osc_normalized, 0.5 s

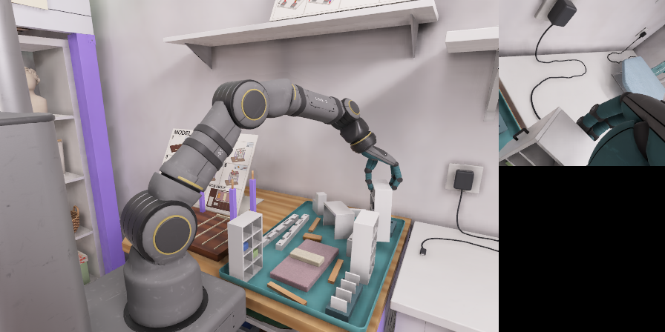R 563 -268 176, 0 0 -100, 29 -96 0, 31, tips 12 15 104, 20 59 106, 5 58 105. Base. Camera -252 -389 438, 81 53 -26, 54 -84 -2

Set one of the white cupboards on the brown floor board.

[-0.060, 0.025, 0.600, -0.006, 0.010, 0.013, 0.33, 0.000, 0.000, 0.000, 0.000, 0.000, 0.000, 0.000, 0.000, 0.000, 0.000, 0.000, 0.000]
